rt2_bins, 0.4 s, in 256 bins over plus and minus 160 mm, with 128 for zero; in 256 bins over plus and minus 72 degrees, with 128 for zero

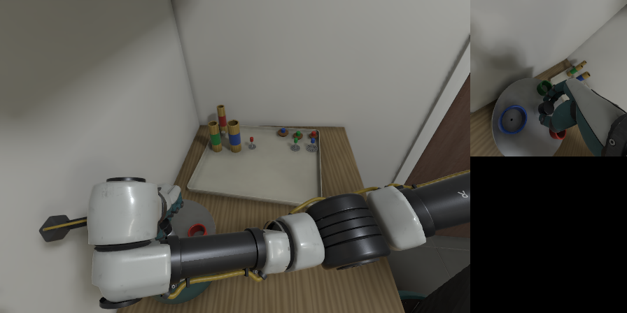R 515 -606 910, 0 0 -100, -41 -91 0, 26, tips 17 27 124, 24 68 126, 6 68 126, -10 41 58, -22 41 53. Base. Camera 520 -283 1325, -39 -63 -67, -80 59 -9

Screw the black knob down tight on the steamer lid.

0 127 127 127 128 128 203 171 128 126 128 128 130 128 128 130 128 128 128 128 128 127 129 128 128 128
